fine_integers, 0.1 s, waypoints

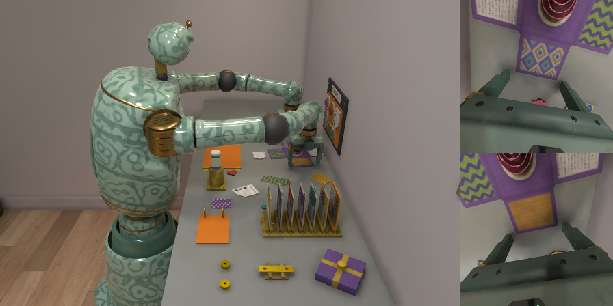R 638 -84 19, 0 1 -100, 99 -14 -1, 100. L 673 149 20, 0 -1 -100, -99 14 0, 100. Base. Camera 72 -1186 713, 21 86 -47, 97 -24 -1
63815,-8375,1869,-23675,-20482,-80,10000,67269,14887,2049,20557,-23650,141,10019,0,0,0

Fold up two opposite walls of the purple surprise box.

63912,-8732,1191,-23511,-20677,-26,10000,67194,14904,1368,20506,-23603,241,10019,21,19,4
